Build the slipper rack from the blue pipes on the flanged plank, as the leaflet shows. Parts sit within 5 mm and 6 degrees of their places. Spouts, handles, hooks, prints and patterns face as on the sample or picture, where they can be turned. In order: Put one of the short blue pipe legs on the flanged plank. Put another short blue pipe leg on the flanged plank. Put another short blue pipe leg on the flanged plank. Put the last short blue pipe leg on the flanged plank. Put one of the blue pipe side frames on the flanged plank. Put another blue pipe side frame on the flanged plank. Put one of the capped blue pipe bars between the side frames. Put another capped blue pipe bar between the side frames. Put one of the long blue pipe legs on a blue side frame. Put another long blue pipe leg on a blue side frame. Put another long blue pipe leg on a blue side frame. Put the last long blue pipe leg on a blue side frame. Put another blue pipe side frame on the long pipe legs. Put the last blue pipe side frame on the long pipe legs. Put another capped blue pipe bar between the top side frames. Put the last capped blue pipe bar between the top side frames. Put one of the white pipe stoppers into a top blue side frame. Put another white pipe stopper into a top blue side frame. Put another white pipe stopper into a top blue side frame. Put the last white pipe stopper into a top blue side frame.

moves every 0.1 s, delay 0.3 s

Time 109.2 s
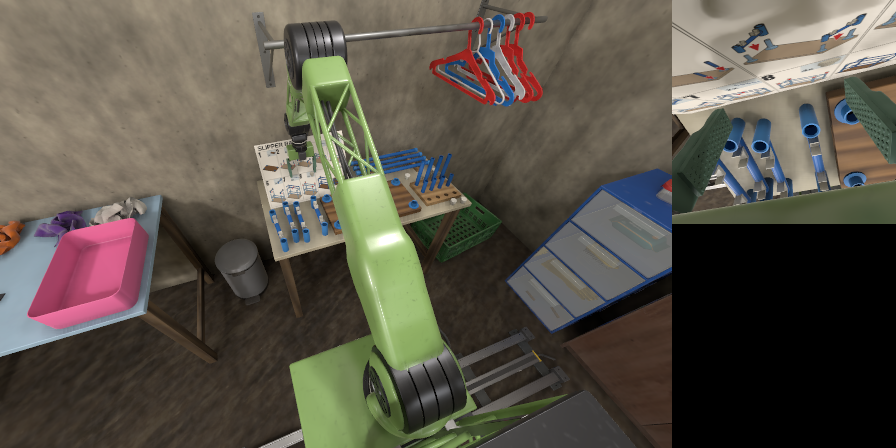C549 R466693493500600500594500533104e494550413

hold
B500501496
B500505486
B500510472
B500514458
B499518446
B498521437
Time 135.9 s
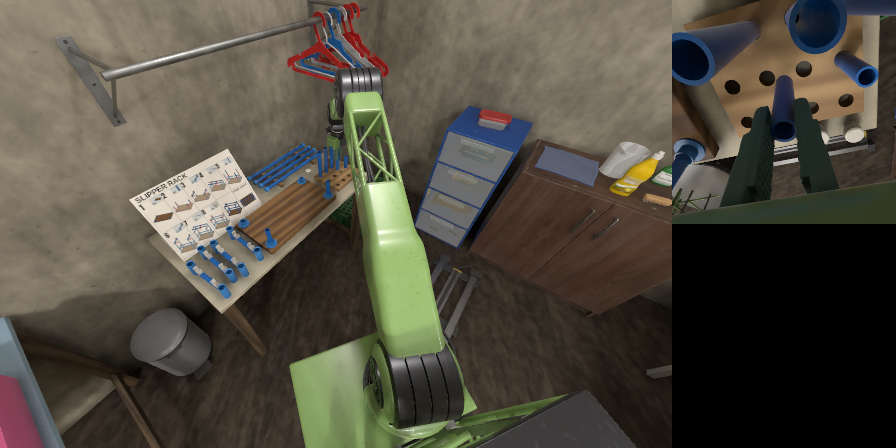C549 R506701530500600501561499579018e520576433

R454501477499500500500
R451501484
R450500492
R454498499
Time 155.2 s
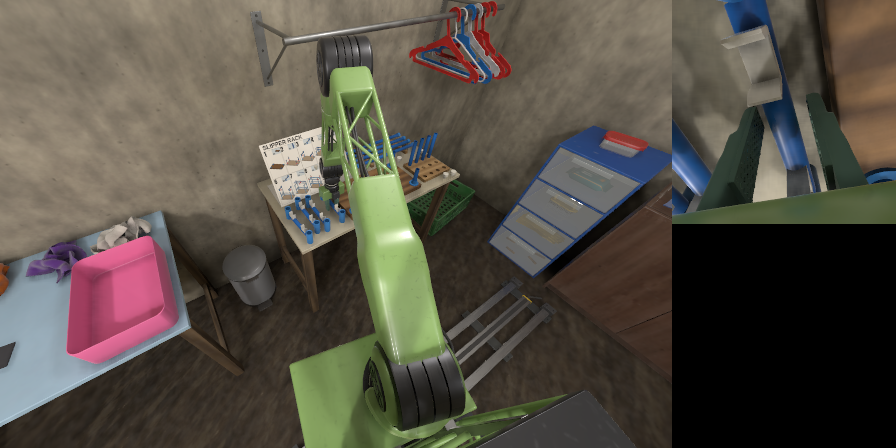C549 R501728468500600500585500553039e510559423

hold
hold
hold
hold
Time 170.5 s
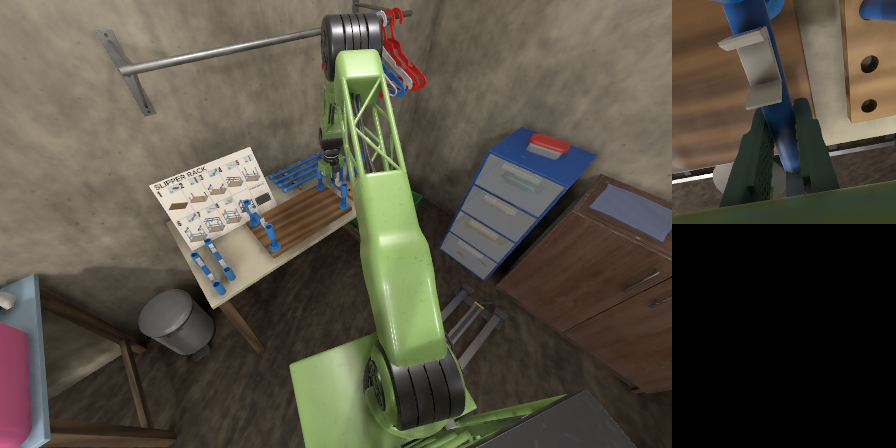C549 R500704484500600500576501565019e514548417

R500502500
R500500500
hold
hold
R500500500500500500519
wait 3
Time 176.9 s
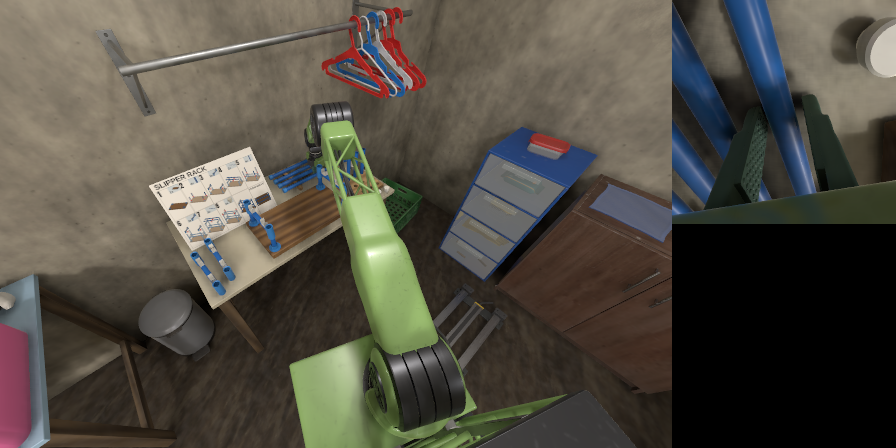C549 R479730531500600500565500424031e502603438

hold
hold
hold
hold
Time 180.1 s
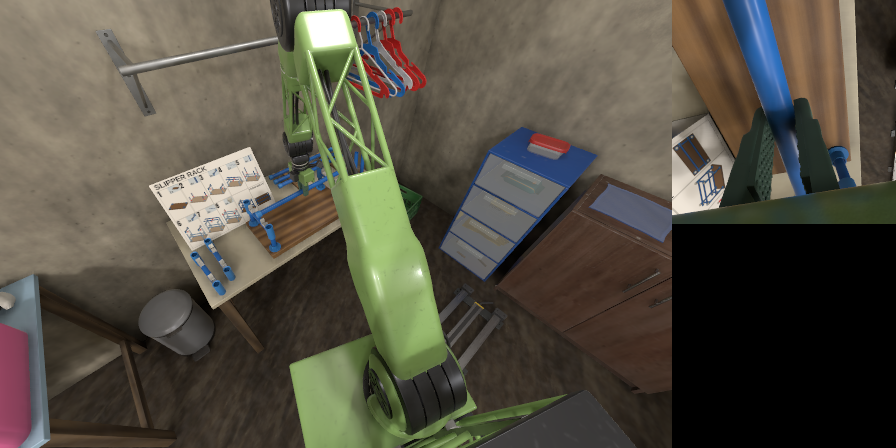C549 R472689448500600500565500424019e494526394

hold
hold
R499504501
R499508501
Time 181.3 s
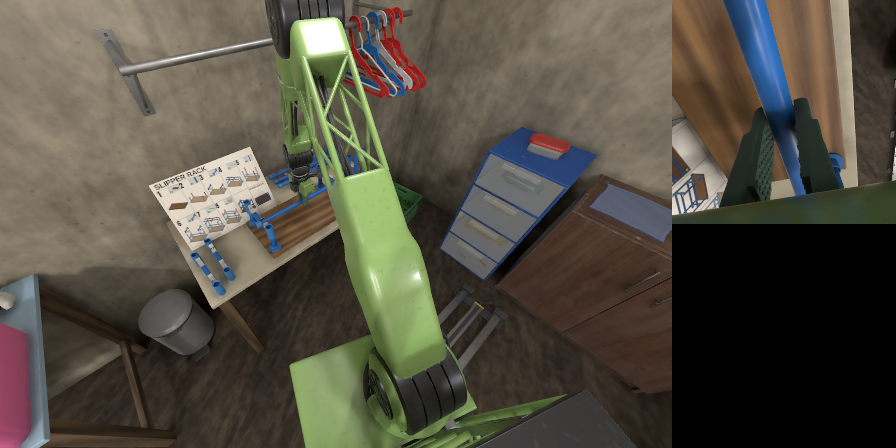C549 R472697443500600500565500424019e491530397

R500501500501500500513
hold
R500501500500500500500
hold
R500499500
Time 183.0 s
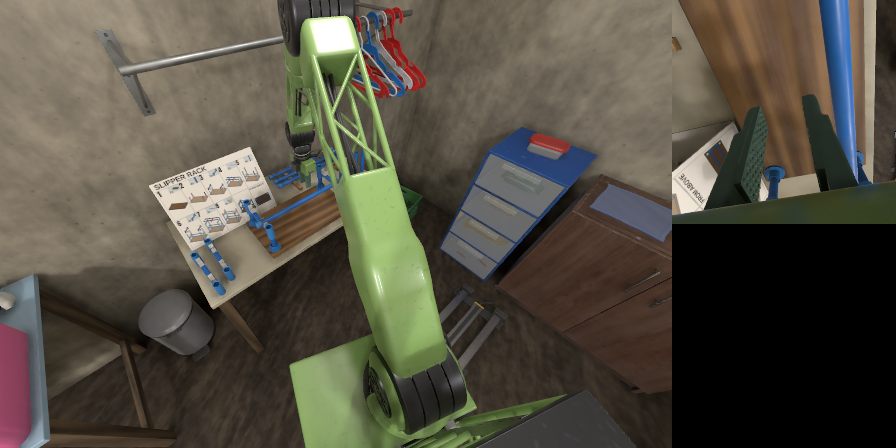C549 R473687464500600500565500424032e496529398

R493510550
R494510550
R496509550
R498509550
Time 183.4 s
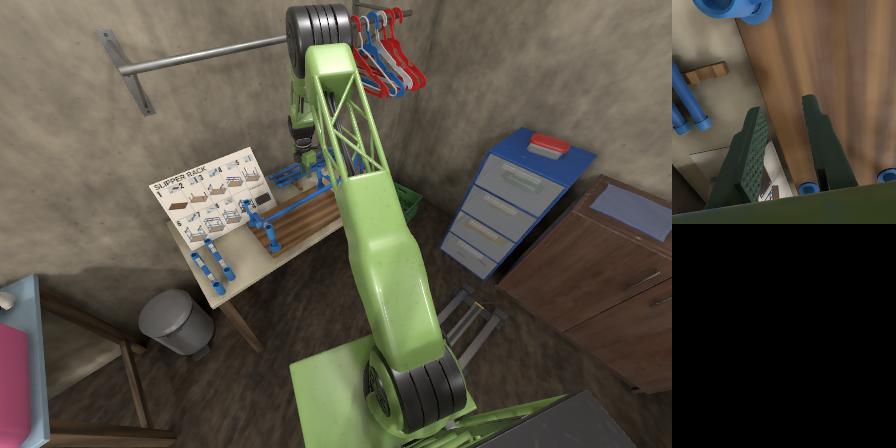C549 R471692486500600499565500424032e497543409

R500508550
R501508551
R503508551
R504508550
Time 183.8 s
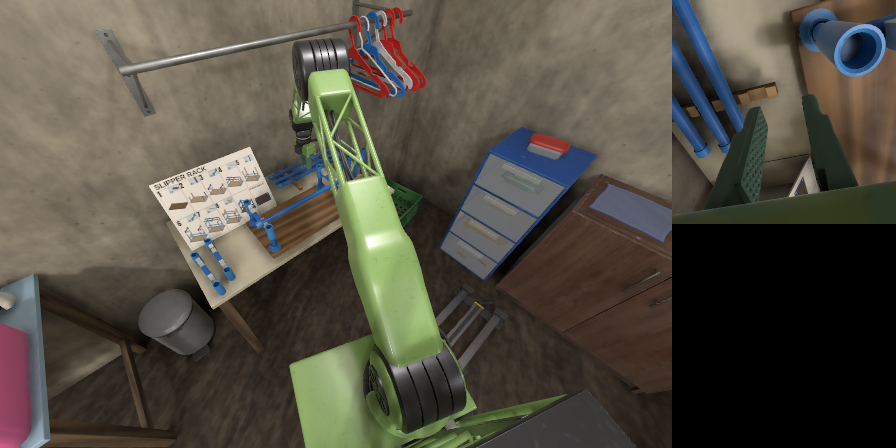C549 R469695508500600500565500424032e496559420

R505508545
R504509538
R502508526
R500507515
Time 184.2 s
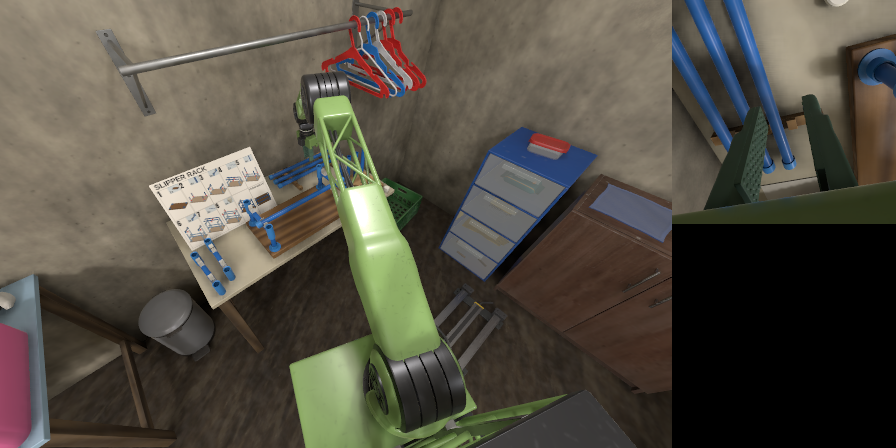C549 R471699530500600499565500424032e498580430

R500503507
hold
hold
hold
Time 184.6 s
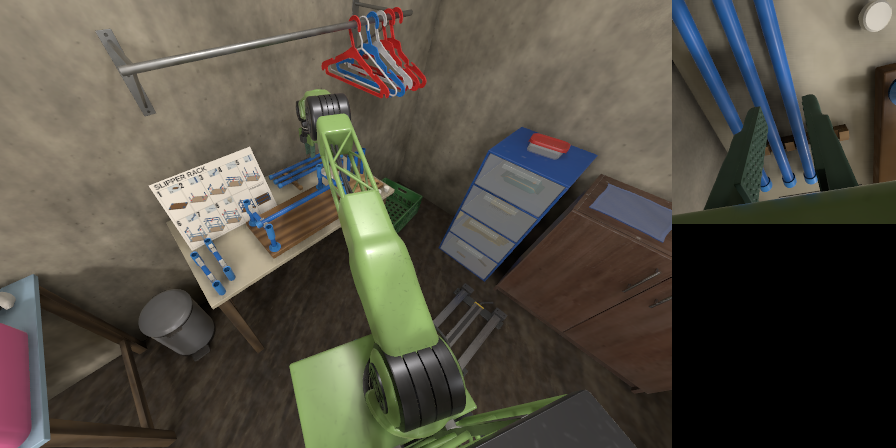C549 R471702540500600500565500424032e499596435

R500505500
R500512500
R500523500
R500530500
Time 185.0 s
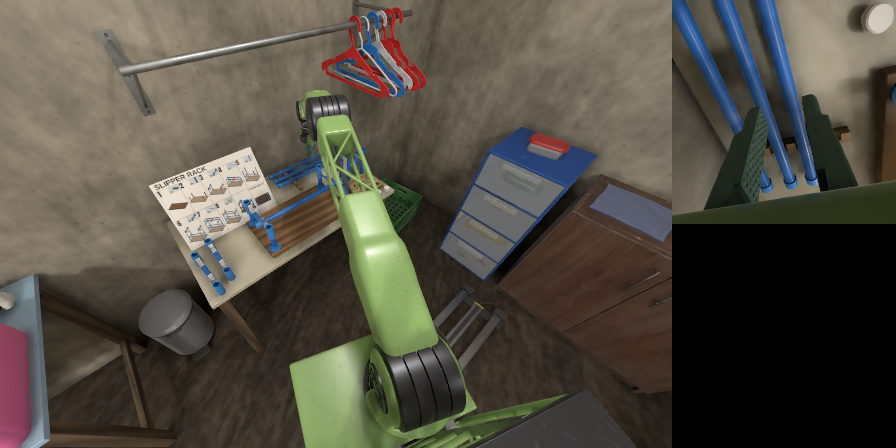C549 R471702540500600500565500424032e499597436

R500535500
R500535500
R500534500
R500533500
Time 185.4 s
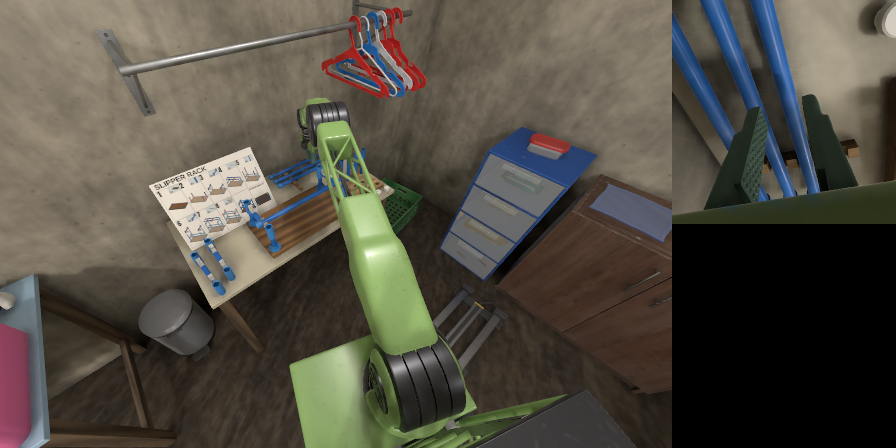C549 R471713540500600500565500424032e499602437

R500525500
R500516499
R500506500
R500502500
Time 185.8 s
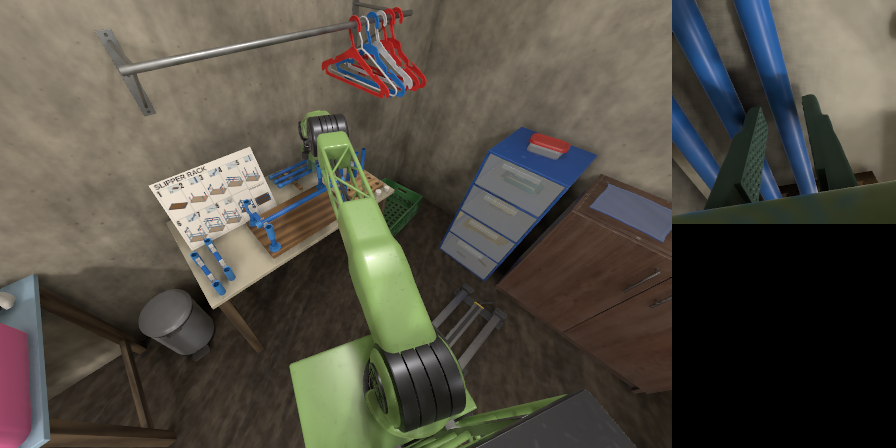C549 R471727540500600500565500424032e498613439

hold
R500500500500500500468
R500500500
hold
hold
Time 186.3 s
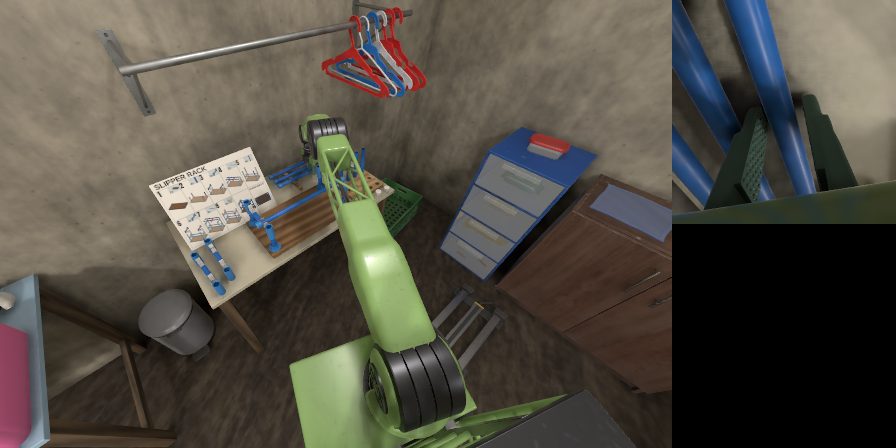C549 R471730540500600500565500424032e498616439

hold
hold
hold
hold
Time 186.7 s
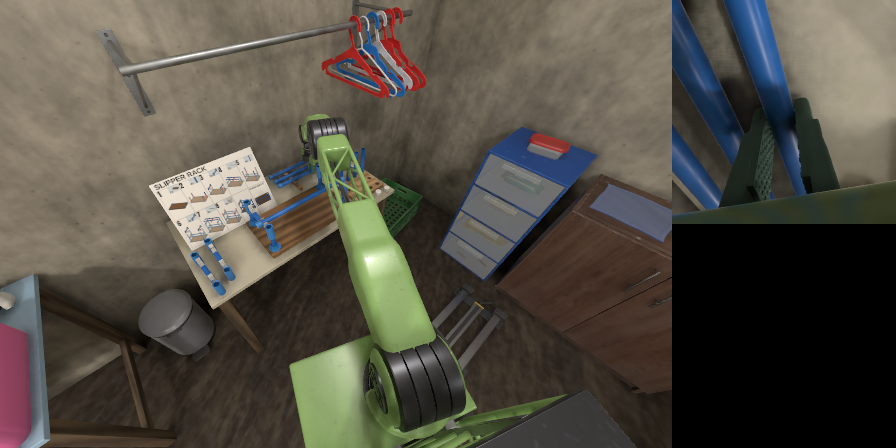C549 R471730540500600500565500424019e498616439

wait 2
R500498500
R500493500
R500486500
R500474499
R500462498
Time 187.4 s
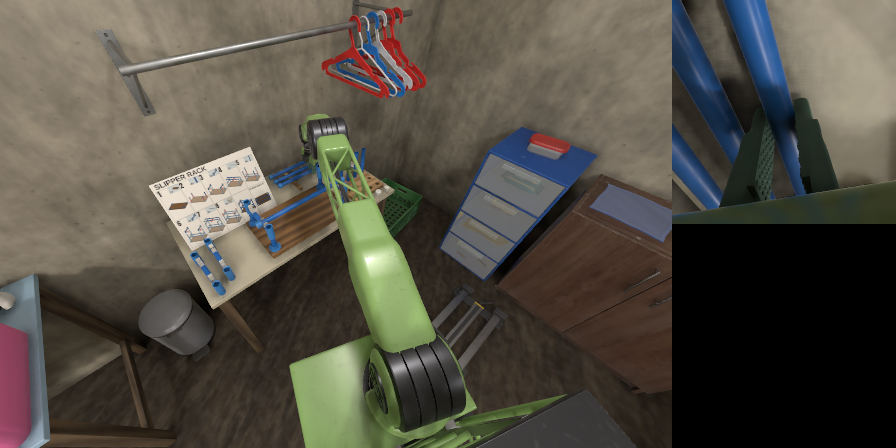C549 R471729539500600500565500424019e498615439

R499452494
R498450489
R496450480
R494455472
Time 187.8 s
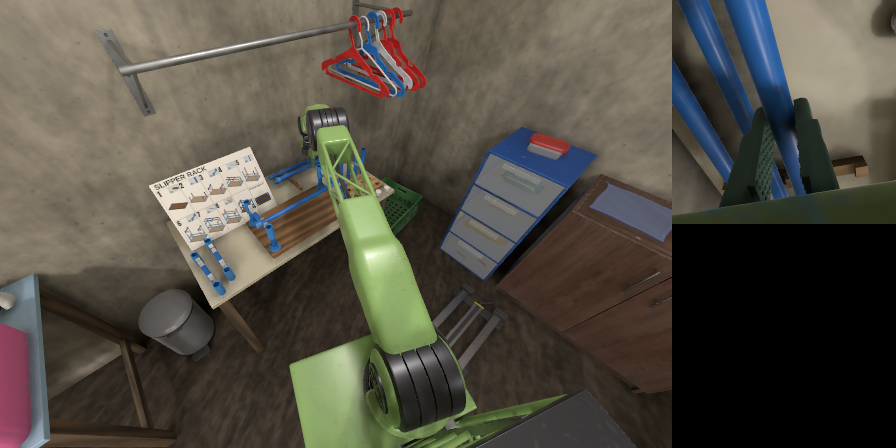C549 R471717539500600501565500424019e499607438

R492466462
R490477454
R490487449
R490493447
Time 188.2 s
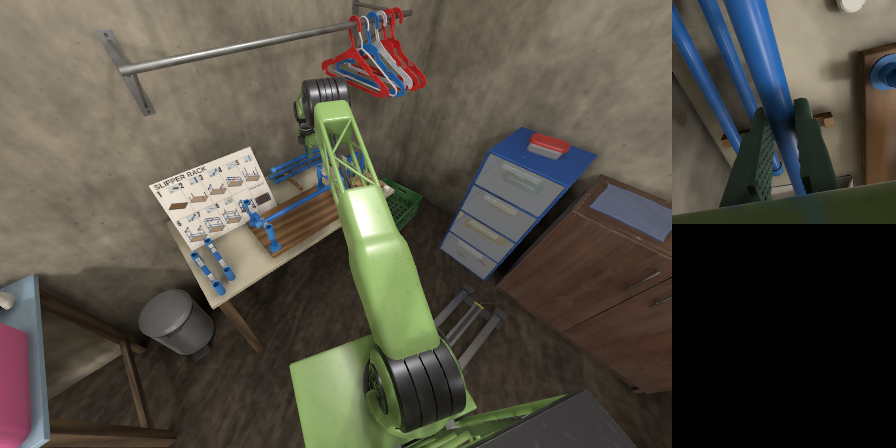C549 R469697529500600501565501424019e498584431

R489496447
R488494447
R489490448
R488488448
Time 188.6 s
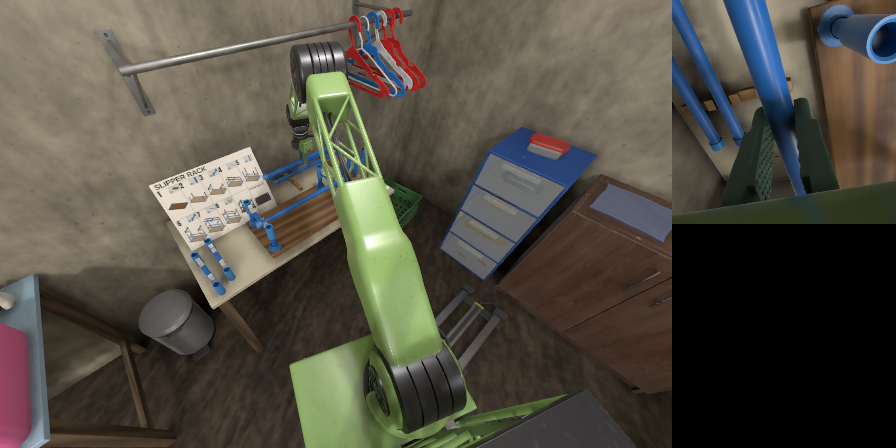C549 R465692507500600501565501424019e495561420

R488490448
R488494449
R489502453
R491508459
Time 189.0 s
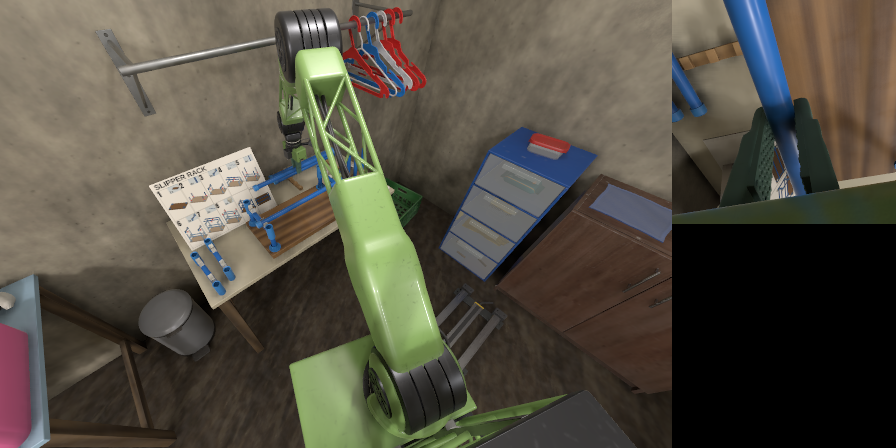C549 R460687484500600501565501424019e491545408

R494511472
R497508485
R498504494
hold
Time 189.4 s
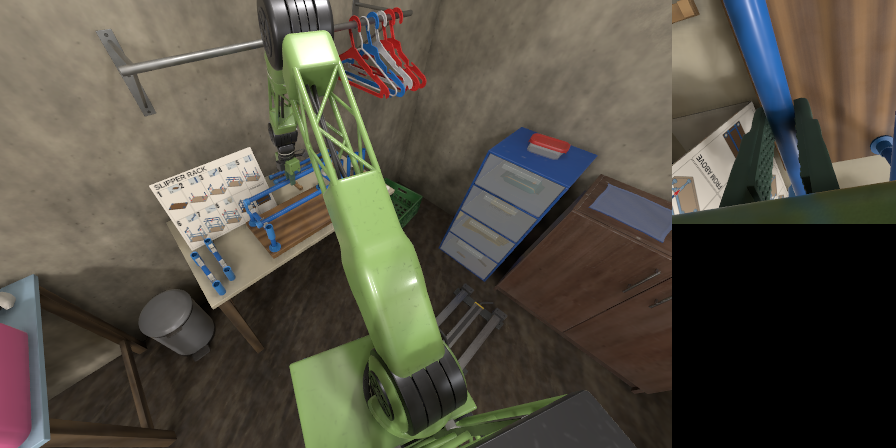C549 R456689465500600501565500424019e486535399

R500500500
hold
R500501500
R500504501
R500508501
R500511501
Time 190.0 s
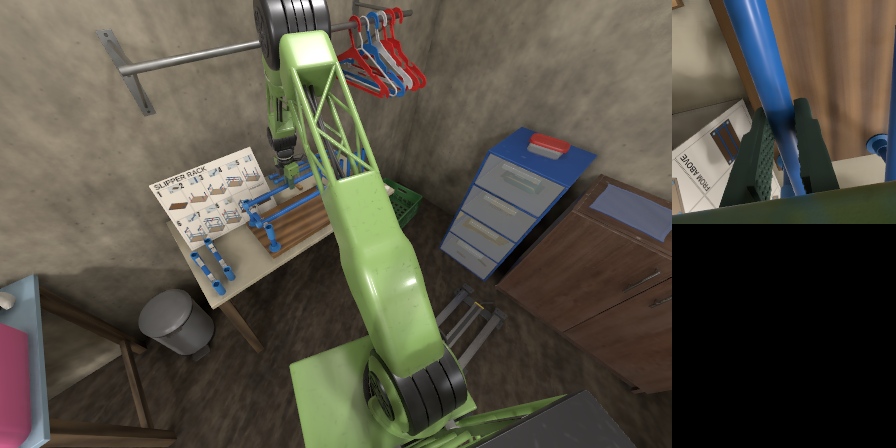C549 R456691462500600500565500424019e485535399

R500511500
R500511500
R500509500
R500505500
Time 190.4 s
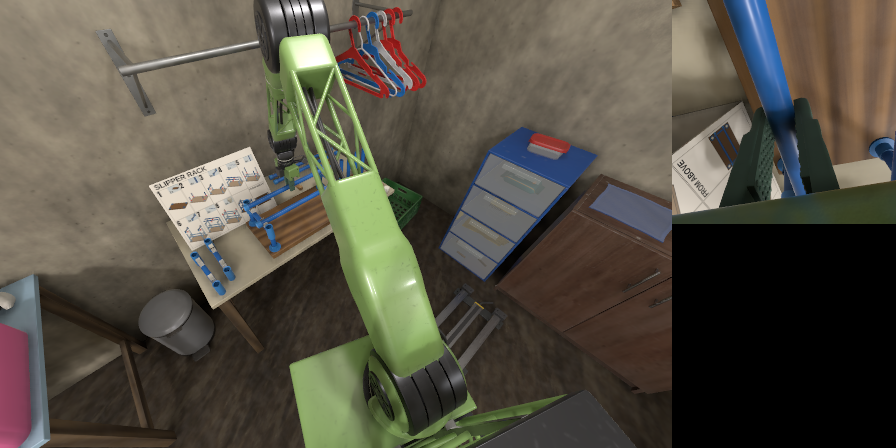C549 R456694462500600500565500424019e484537400

hold
hold
R500500500
hold
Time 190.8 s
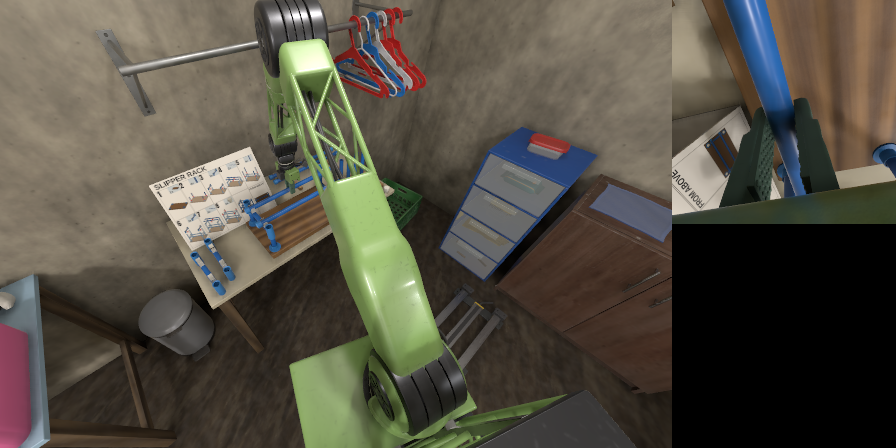C549 R456697463500600500565500424019e484540402

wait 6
R500500500500500500513
hold
hold
hold
R500499500
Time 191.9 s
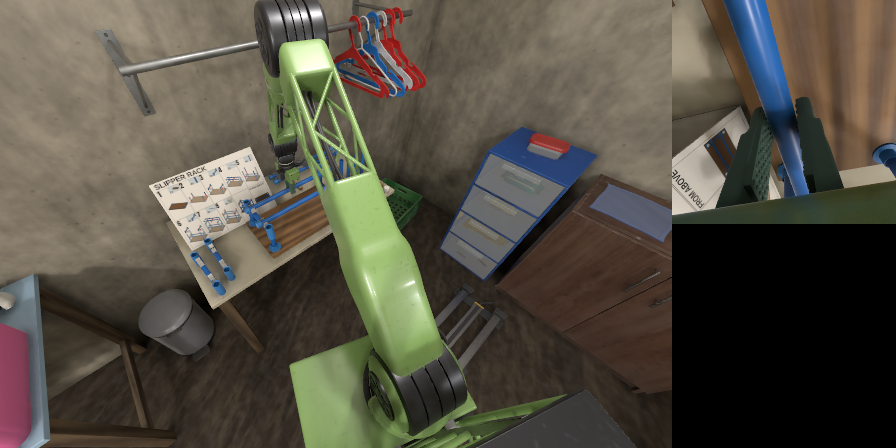C549 R456697462500600500565500424027e484539401

R500495500
R502489501500498500500
R508480506500494500500
R516475514499489500506
R526477523499486500500
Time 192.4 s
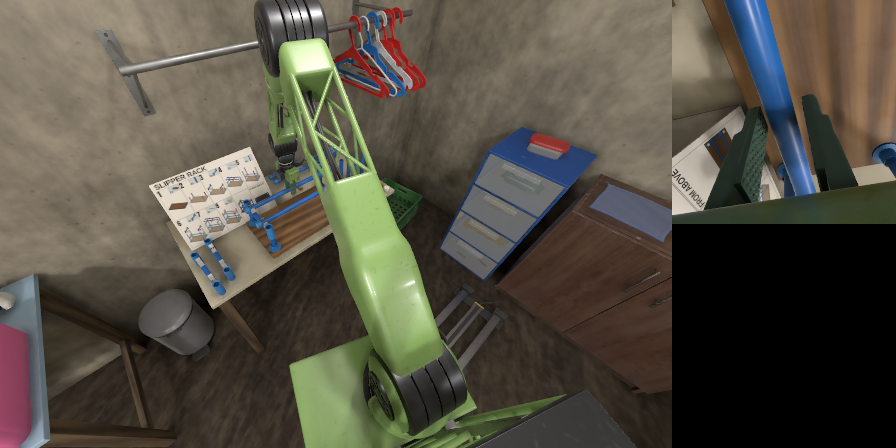C549 R456696462500600500565500424032e484539401

R534482531500485500500
R538486534500484500500
R539491535500484500500
R540497534500485500500
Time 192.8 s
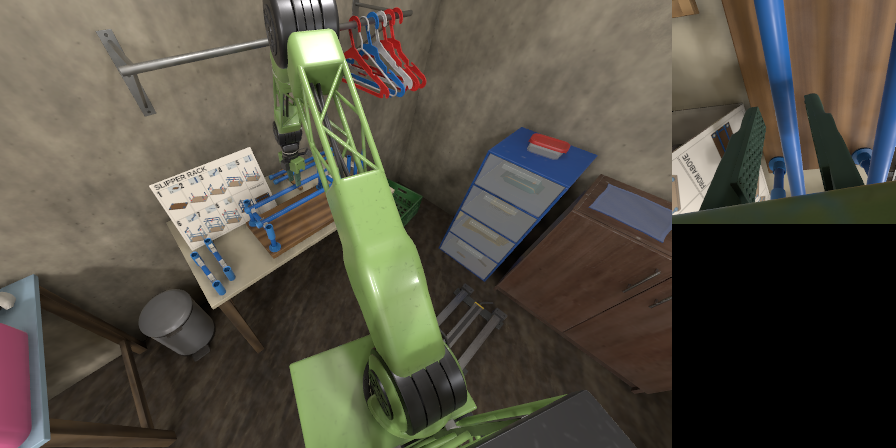C549 R462687468500600500575500434038e490535401

R541499534500485500500
R541499534500485500500
R541499534501486500500
R541497533501486499500
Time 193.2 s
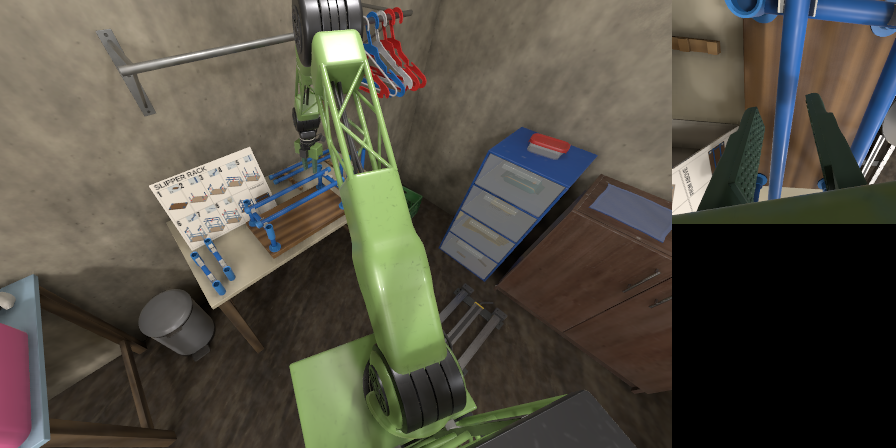C549 R479683483500600499589500454038e503537406

R540496532500486499500
R537497529500488500500
R533497525501489500500
R522499518501492500500
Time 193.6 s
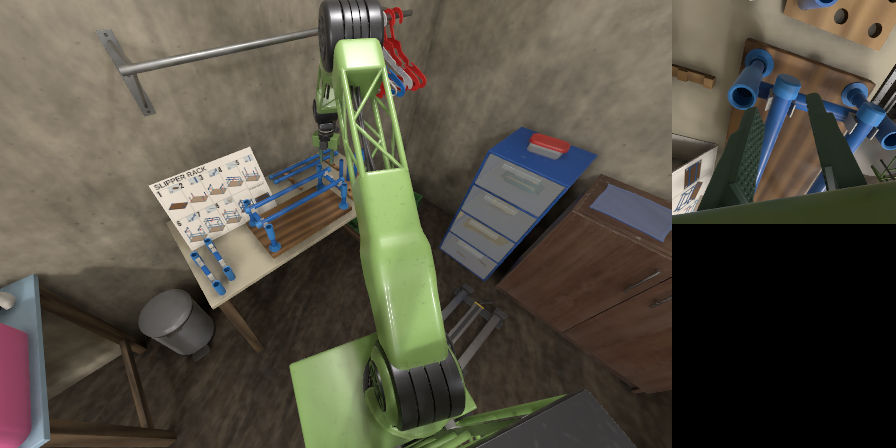C549 R497682498500600500597500474038e514542413

R512503510500495500500
R505503504
hold
hold
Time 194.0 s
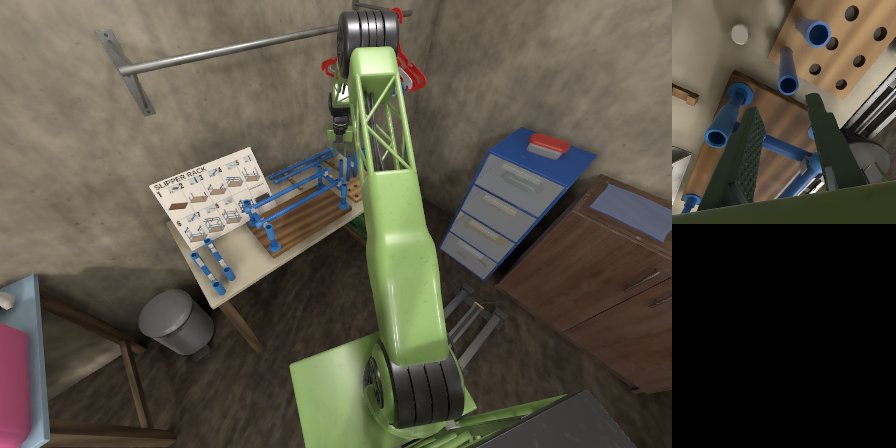C549 R510681509500600500600500491038e523547418

R500501500
R500504501
R500510501
R500520501
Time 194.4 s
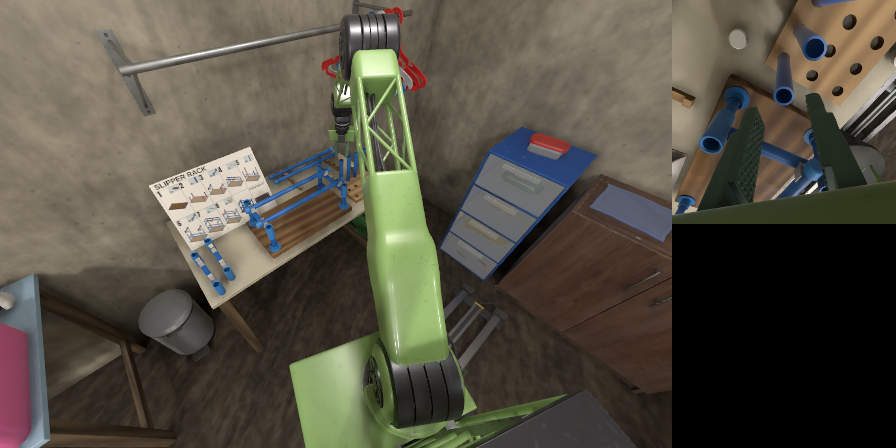C549 R512681510500600500600500492038e524548419

R500528500
R500533500
R499531500
R500523500
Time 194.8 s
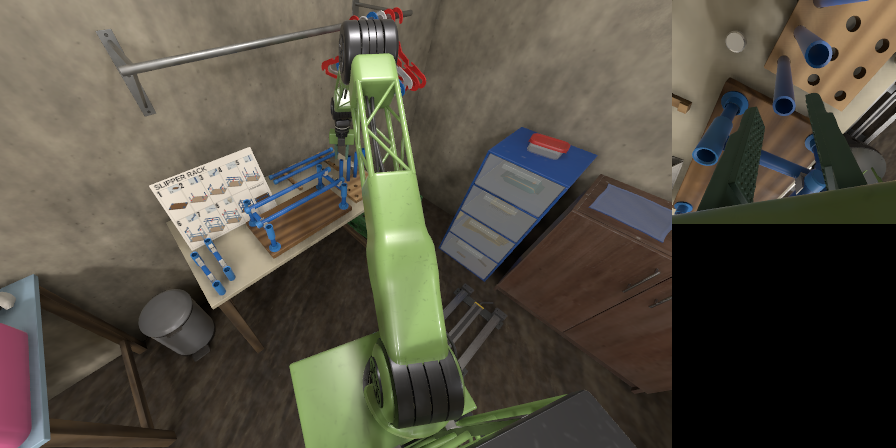C549 R512688510500600500600500492038e523551421

R500514500
R500506500
hold
hold
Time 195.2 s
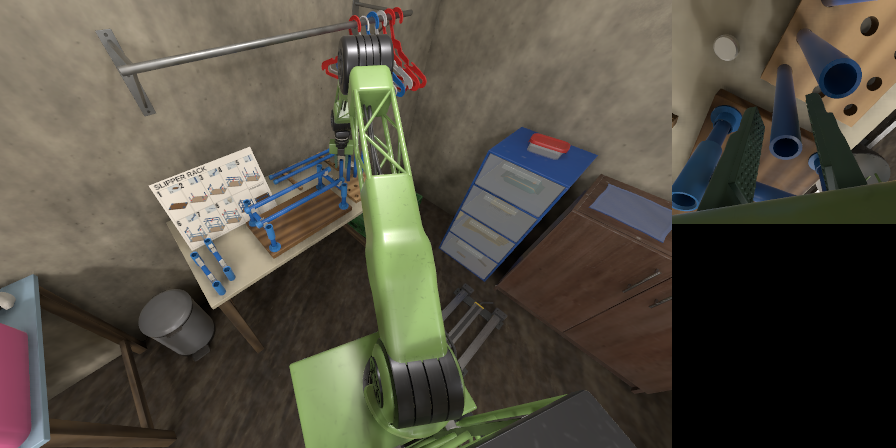C549 R512699510500600500600500492038e523558425

R500499500500500500462
R500500500
hold
hold
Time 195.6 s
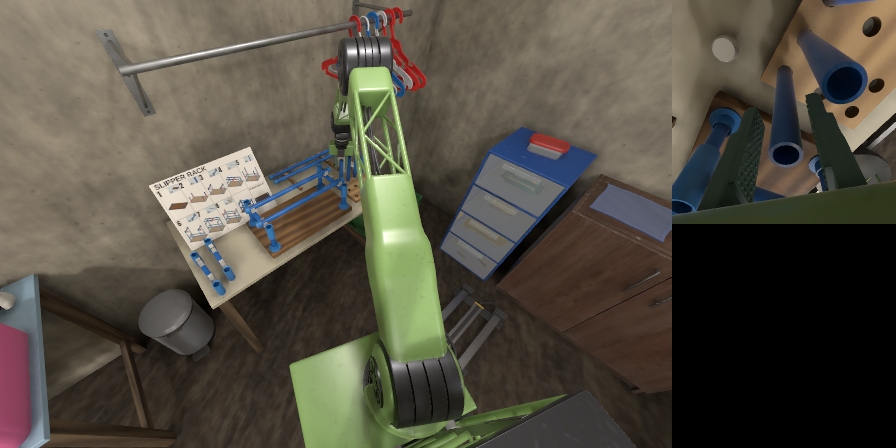C549 R512700510500600500600500492038e523559426

hold
hold
hold
hold
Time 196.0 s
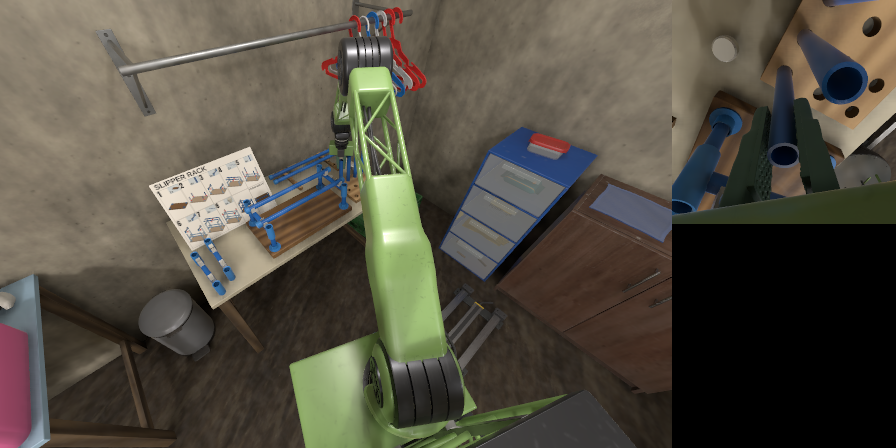C549 R512700510500600500600500492019e523559426

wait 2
R500498500
R500493500
R500487500
R500480500
R500473500
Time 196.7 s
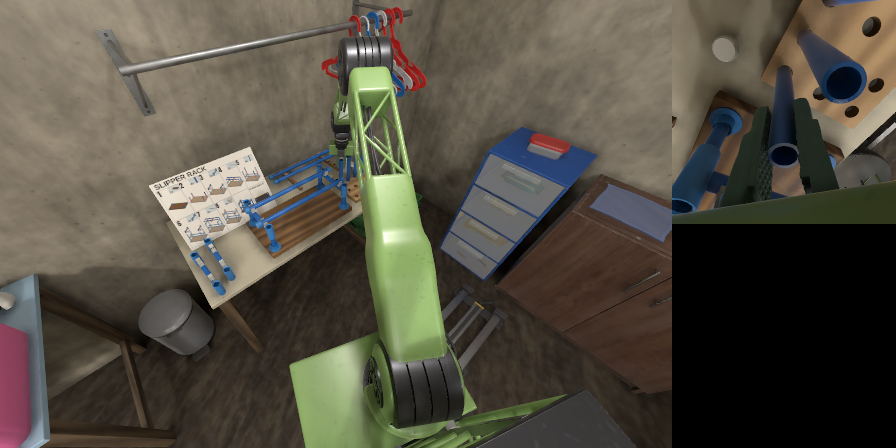C549 R512700510500600500600500492018e523559425

R500463499
R499456497
R496450493
R494449489
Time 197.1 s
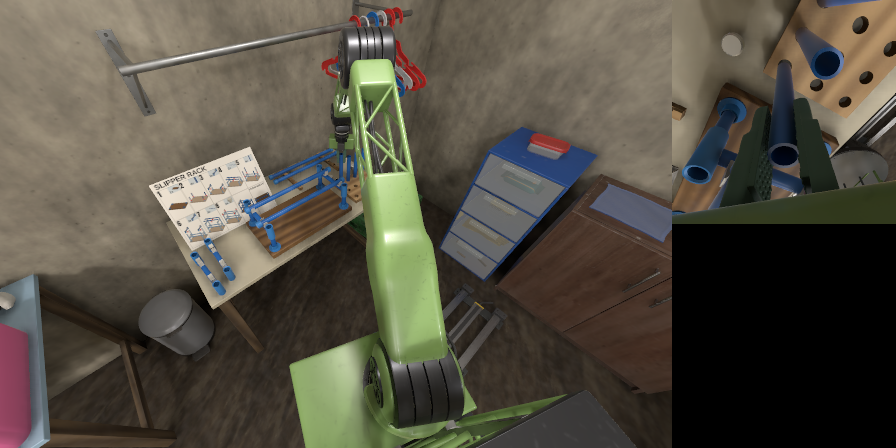C549 R512690510500600500600500492018e523554423

R490451483
R486456476
R481466467
R478476460
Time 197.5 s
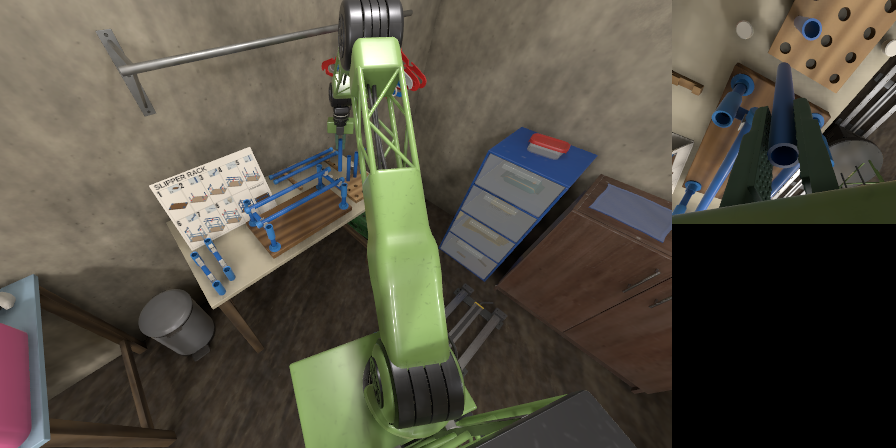C549 R510668507500600500600500492018e523541414

R475488456
R473496454
R473500454
R473500454
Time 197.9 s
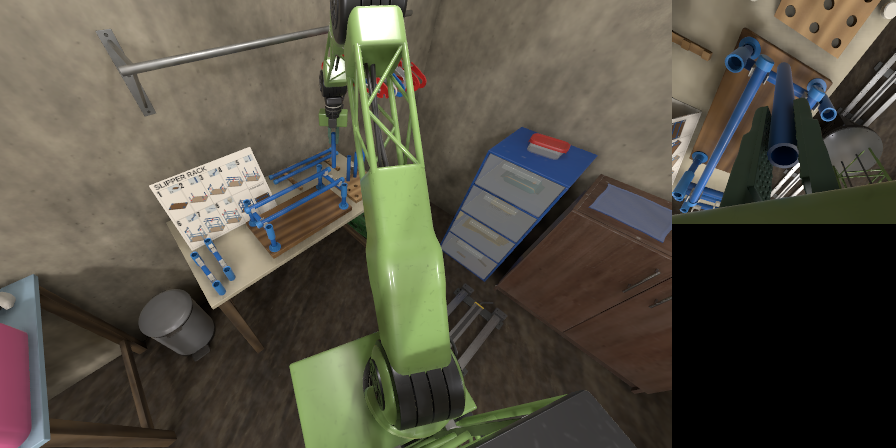C549 R501655492500600500600500492018e519525401

R472500454
R471500455
R470499456
R470499456
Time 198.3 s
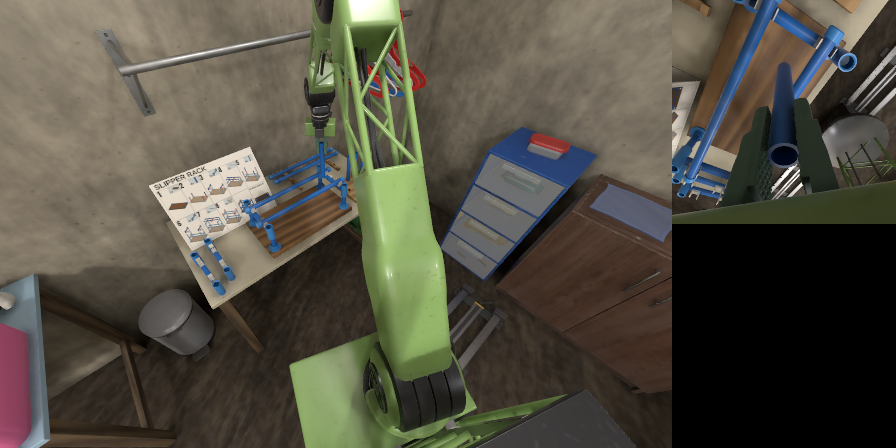C549 R490655471500600500600500492018e513515390

R469499456
R469499456
R469498457
R468498457
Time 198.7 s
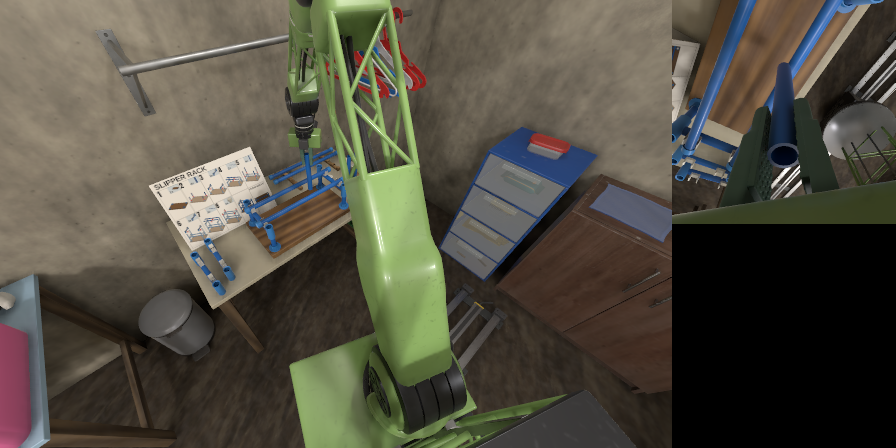C549 R477655452500600500600500492018e505508379

R468499457
R468500457
R468502457
R468502458
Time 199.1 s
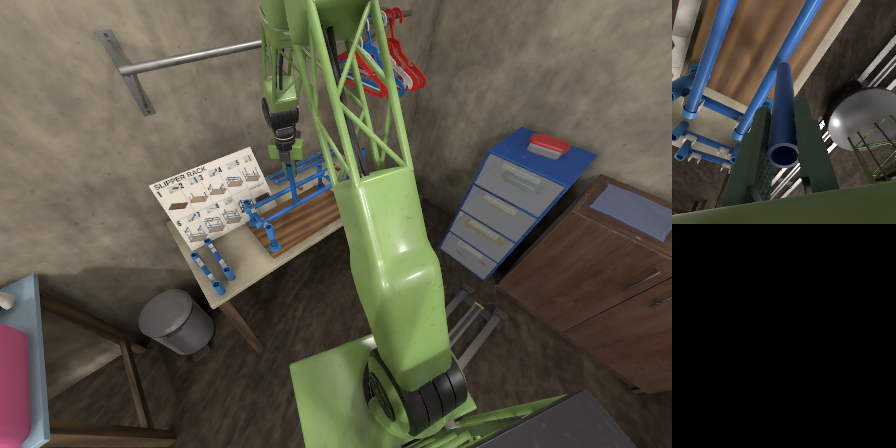C549 R463654433500600500600500492018e497502368

R471503461
R474504467
R482506477
R490505486
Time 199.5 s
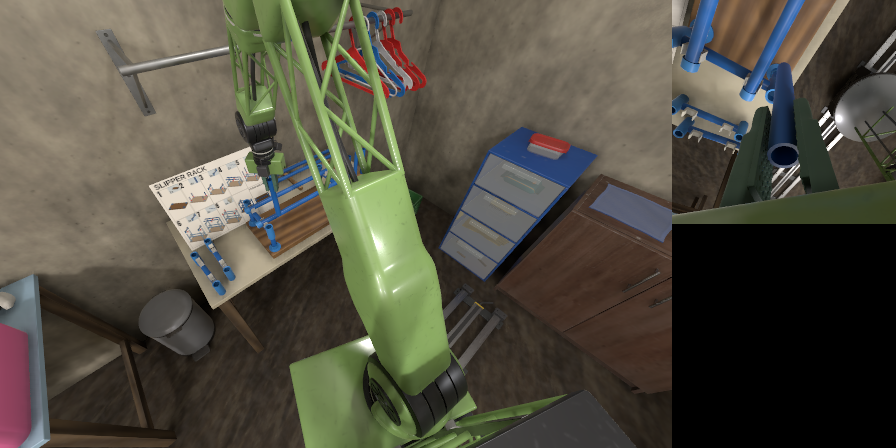C549 R449655414500600500600500492018e488499358

R496503494
hold
hold
hold
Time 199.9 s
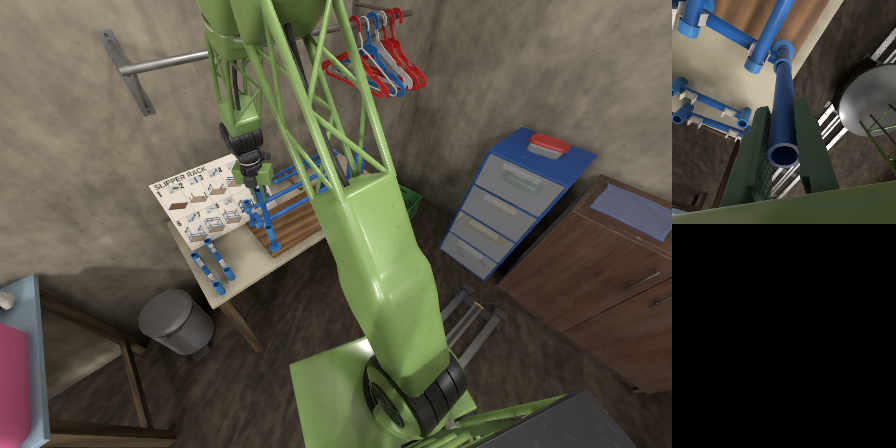C549 R443657405500600500600500492018e482499353

hold
R499503500
R499507500
R499509500
R500509500
R500510500
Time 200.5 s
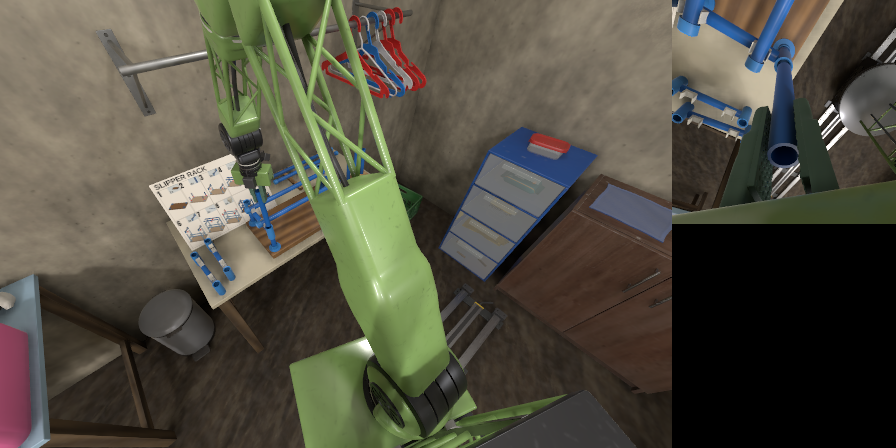C549 R442658405500600500600500492018e482499353

R500512500
R500515500
R500517500
R500517500
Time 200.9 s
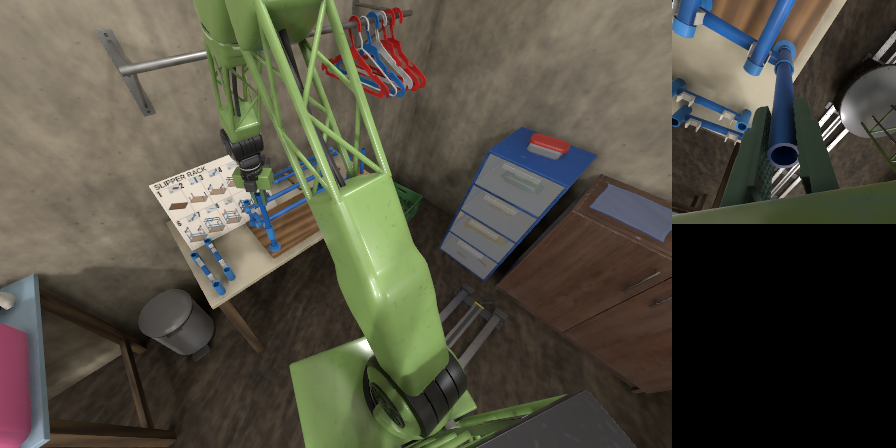C549 R442661405500600500600500492018e480501355

R500515500
R500512500
hold
R500509500
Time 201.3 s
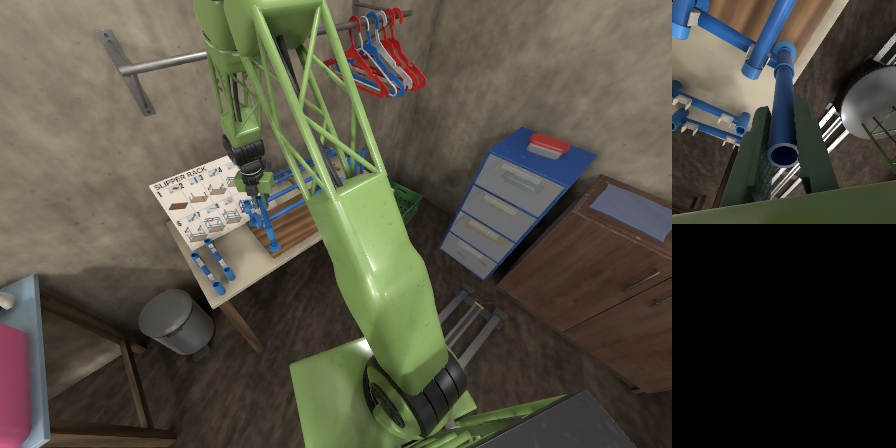C549 R442665405500600500600500492018e478503358

R500505500
R500502500
R500499500
R500498500
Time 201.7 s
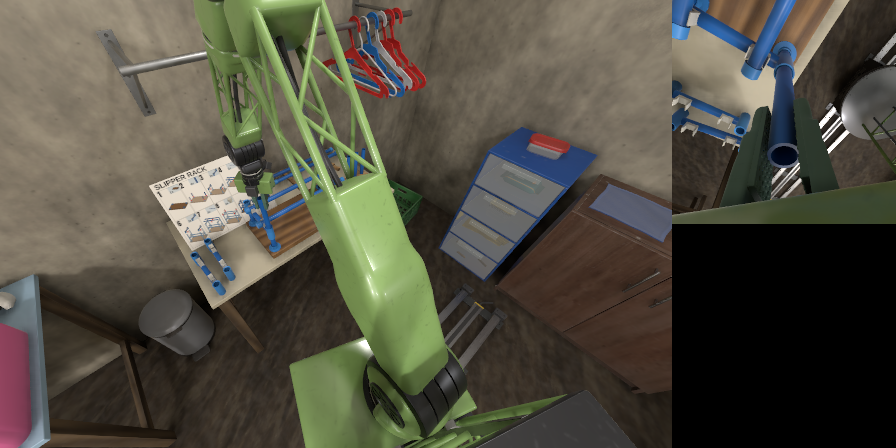C549 R442665405500600500600500492018e478503358

hold
hold
R500500500
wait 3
R500500500500500500520
hold
hold
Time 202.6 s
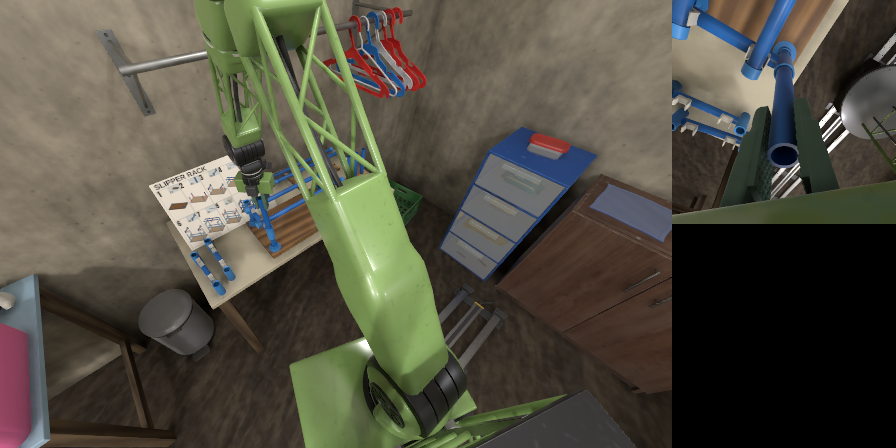C549 R442665405500600500600500492018e478503358

hold
hold
hold
R500500501
